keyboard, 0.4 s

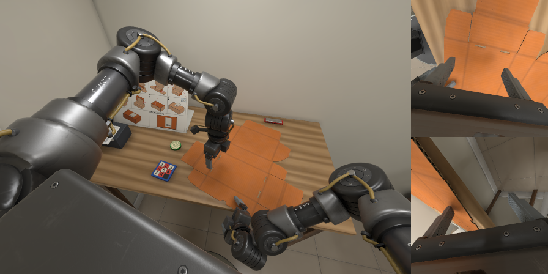R 99 704 210, -9 73 68, -41 60 -69, 108. L 41 569 384, 0 100 0, 52 0 85, 92. Base. Head 27 49. Camera 686, 0 76 65, 100 0 0

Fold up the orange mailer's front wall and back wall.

R> a12 s20 x2 L> d26 f36 s8 x6
